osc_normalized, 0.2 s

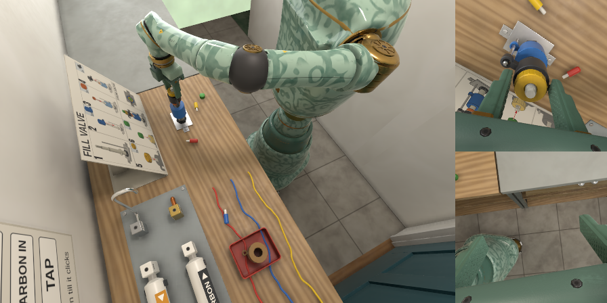R 305 -378 294, 42 10 -90, 30 -95 4, 110. L 560 26 177, 0 -1 -100, -53 85 -1, 45. Base. Camera 497 585 725, -11 -46 -88, -97 22 1

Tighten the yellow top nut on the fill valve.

[0.000, 0.000, 0.000, 0.000, 0.000, 0.000, -1.00, -0.002, -0.004, 0.001, 0.005, -0.001, 0.659, 0.19, 0.000, 0.000, 0.000]
